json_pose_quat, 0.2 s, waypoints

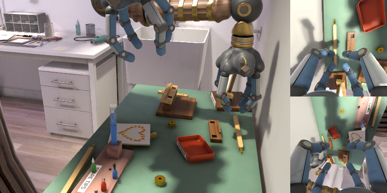R 498 -40 1121, 31 15 -94, -58 81 -6, 84, tips 0 -52 179, 52 1 179, 0 52 179, -52 0 179. L 752 102 914, 3 2 -100, -77 -64 -3, 39, tips 0 29 179, 29 0 179, 0 -29 179, -29 0 179. Camera 555 -733 1283, -8 92 -39, 100 9 1
{"right": {"position": [0.498, -0.040, 1.121], "rotation": [0.173, -0.307, 0.935, 0.024], "gripper": 0.084, "thumb": [0.000, -0.052, 0.179], "index": [0.052, 0.001, 0.179], "middle": [0.000, 0.052, 0.179], "ring": [-0.052, 0.000, 0.179]}, "left": {"position": [0.752, 0.102, 0.914], "rotation": [0.016, -0.906, 0.423, -0.006], "gripper": 0.039, "thumb": [0.000, 0.029, 0.179], "index": [0.029, 0.000, 0.179], "middle": [0.000, -0.029, 0.179], "ring": [-0.029, 0.000, 0.179]}}

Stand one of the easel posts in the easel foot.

{"right": {"position": [0.498, -0.041, 1.121]}, "left": {"position": [0.764, 0.076, 0.895], "rotation": [0.002, -0.904, 0.428, -0.005], "thumb": [0.000, 0.030, 0.179], "index": [0.030, 0.000, 0.179]}}
